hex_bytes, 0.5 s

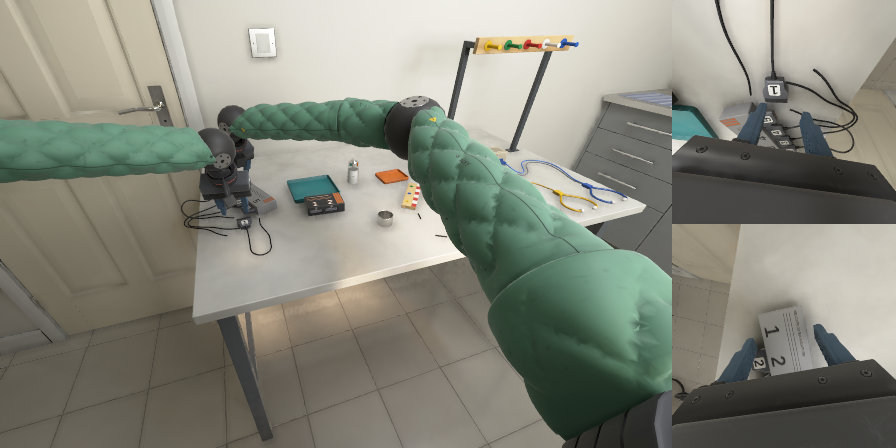R -332 445 879, -28 91 30, 73 0 68, 80. L -269 439 669, -6 94 34, -98 0 -18, 47. Camera 493, 0 59 81, 100 0 0

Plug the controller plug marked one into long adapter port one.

7FB80A7FB7FF8008014679756EA7A270F80A57992B
